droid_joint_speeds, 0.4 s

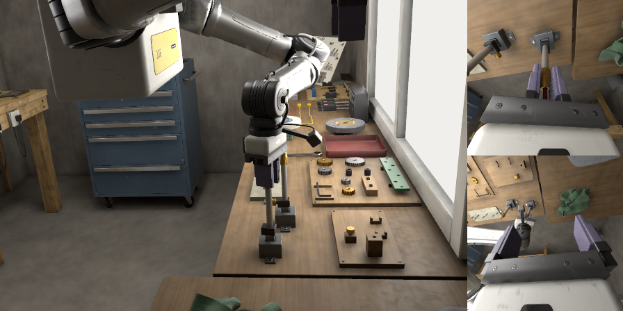R joints 101 41 -84 119 104 -98 80, 424 -146 488, 0 0 -100, 0 -100 0, 94. L joints 65 14 -104 122 59 -87 -93, 280 -15 180, 0 0 -100, -41 -91 0, 17. Torso joints 670. Camera 327 -931 555, -12 94 -33, 99 10 -7

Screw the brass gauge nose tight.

[0.00, 0.00, 0.00, 0.00, 0.00, 0.00, 0.00, 0.00, 0.31, -0.10, -0.30, 0.00, 0.12, 0.31, -1.69, 0.89, 0.000]
